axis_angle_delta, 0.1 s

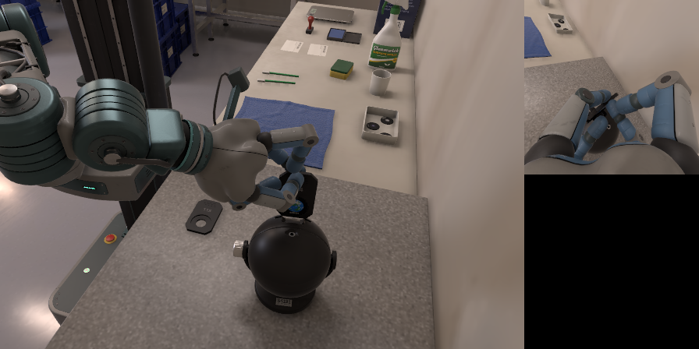R 287 588 232, -52 67 -54, 85 49 -21, 0, tips 0 -14 160, 21 0 124, 0 1 148, -21 0 124. Camera 687 641 594, -72 -19 -66, -28 96 3

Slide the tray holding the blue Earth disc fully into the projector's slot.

position: 0.1 0.0 -0.3; thumb: 0.0 2.7 -1.6; index: 0.0 0.0 0.1; middle: 0.0 -1.3 -0.8; ring: 0.0 0.0 0.1
